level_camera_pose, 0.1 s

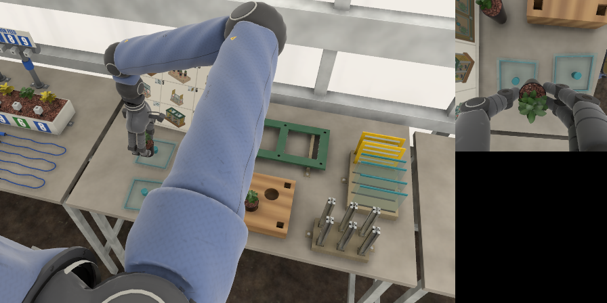R -284 990 804, 0 100 1, -23 1 -97, 41, tips 0 -32 176, 15 32 178, -15 32 178. Base. Camera 1111, -1 79 61, 100 1 0
R429747451500600501477501403041t500500500i500500500m500500500 B500500500

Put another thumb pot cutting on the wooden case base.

R440746442500600500481500402026t500508498i500494498m500494499
